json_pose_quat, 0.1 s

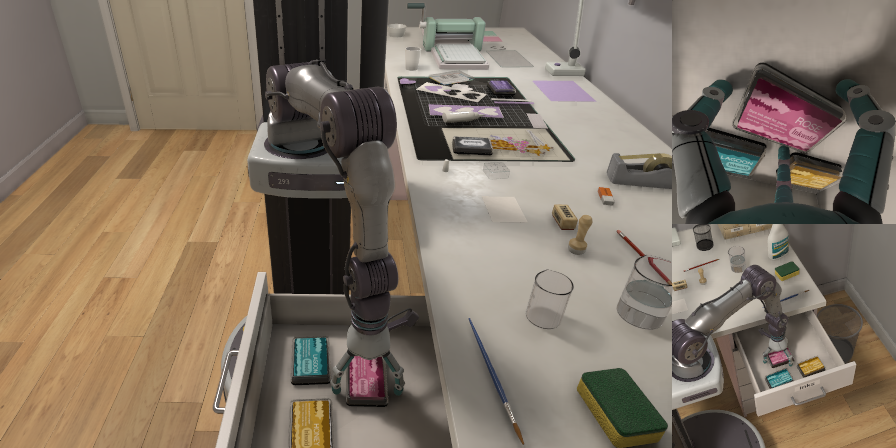R 396 136 15, 1 0 -100, 100 0 1, 106, tips 0 -60 123, 52 30 123, -52 30 123. Camera 978 98 731, -83 -2 -56, -3 100 0
{"arm": {"position": [0.396, 0.136, 0.015], "rotation": [0.002, 0.707, 0.707, 0.004], "gripper": 0.106, "thumb": [0.000, -0.060, 0.123], "index": [0.052, 0.030, 0.123], "middle": [-0.052, 0.030, 0.123]}}

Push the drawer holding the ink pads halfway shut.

{"arm": {"position": [0.396, 0.136, 0.028], "rotation": [0.006, 0.710, 0.704, 0.013], "gripper": 0.107, "thumb": [0.000, -0.060, 0.124]}}
